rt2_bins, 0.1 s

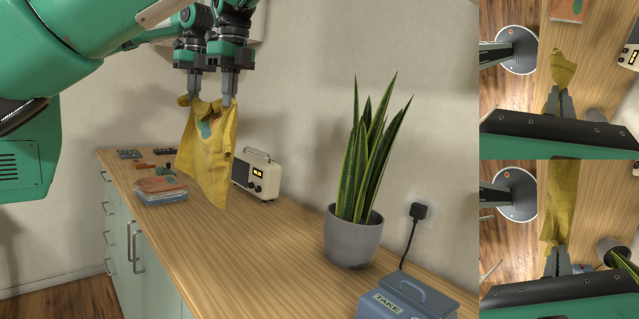R 479 -80 402, 0 -1 -100, 97 26 0, 2. L 481 116 397, -1 0 -100, 100 0 -1, 5. Camera 135 -647 436, 55 80 -25, 83 -55 8

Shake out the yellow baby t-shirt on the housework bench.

0 142 128 152 128 128 128 255 143 129 152 128 128 128 251
